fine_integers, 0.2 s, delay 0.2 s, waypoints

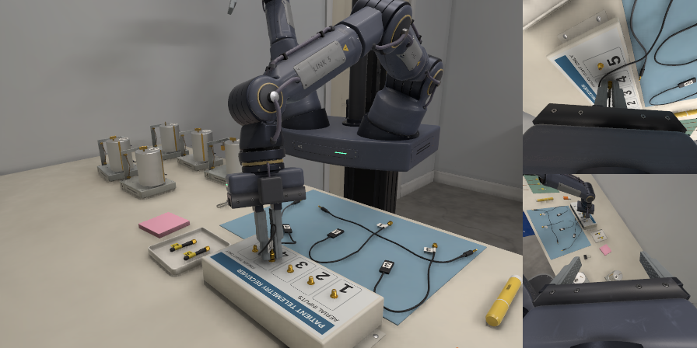R 388 -205 471, 68 43 -59, 71 -58 40, 110. L 698 229 56, 16 21 -97, -80 59 0, 8. Camera 1085 553 346, -72 -62 -32, -65 76 -4
38780,-20509,47061,-23846,-14338,-14073,11000,69839,22943,5637,-13082,25890,1713,808

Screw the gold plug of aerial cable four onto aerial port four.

38822,-20451,47046,-23845,-14340,-14087,11000,69849,22945,5654,-8473,27611,1123,540
